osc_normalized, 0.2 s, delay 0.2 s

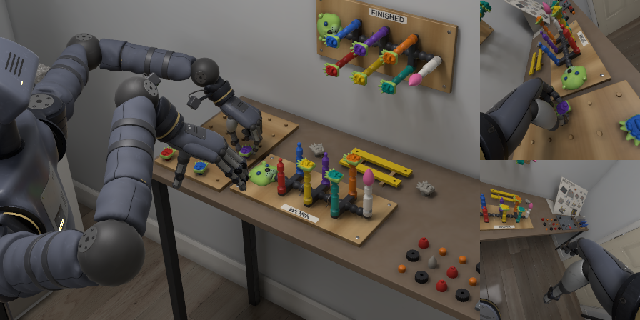R 433 -88 324, 0 0 -100, 100 0 0, 96, tips 15 -12 123, 21 106 124, 4 106 125, -13 107 122, -28 104 102. L 513 409 41, 0 -1 -100, -88 47 -1, 15, tips 15 -26 125, 15 -68 126, 6 -44 74, -10 -41 66, -21 -39 60. Base. Camera 485 -1261 1205, 1 81 -58, 100 -5 -7

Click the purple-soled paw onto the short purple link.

[0.000, 0.000, 0.000, 0.000, 0.000, 0.000, -1.00, 0.000, 0.000, 0.000, 0.000, 0.000, 0.000, 0.000, 0.000, 0.000, 0.000, 0.000, 0.000, 0.000, 0.000, 0.000, 0.010, -0.015, 0.165, 0.013, 0.014, 0.162, 1.00, 0.000, 0.000, 0.000, 0.000, 0.000, 0.000, 0.001, -0.001, -0.014, 0.000, 0.000, -0.015, 0.000, -0.007, -0.014, 0.000, 0.000, 0.000]
